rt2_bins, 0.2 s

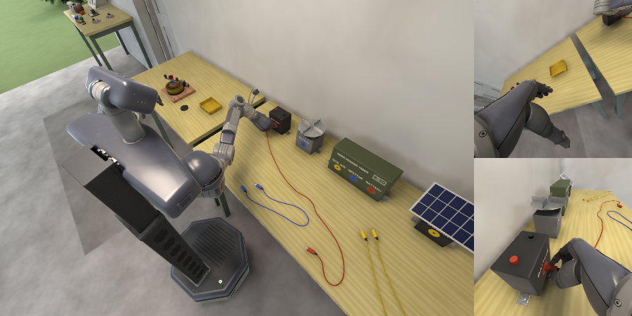R 653 -95 56, 57 -19 -80, -30 -95 1, 0, tips 12 39 123, 15 61 126, 7 45 63, -11 43 56, -22 42 51. L 285 393 230, 0 0 -100, -100 0 0, 96, tips 15 12 123, 21 -106 124, 4 -106 125, -13 -107 122, -28 -104 102. Base. Camera -134 -588 925, 44 46 -77, 61 -79 -12

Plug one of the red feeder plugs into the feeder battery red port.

0 130 129 129 128 128 128 255 128 128 128 128 128 128 128 128 128 128 128 128 128 128 128 128 128 128 128 128 128 0 128 128 128 128 128 128 128 128 128 128 128 128 128 128 128 128 128 128
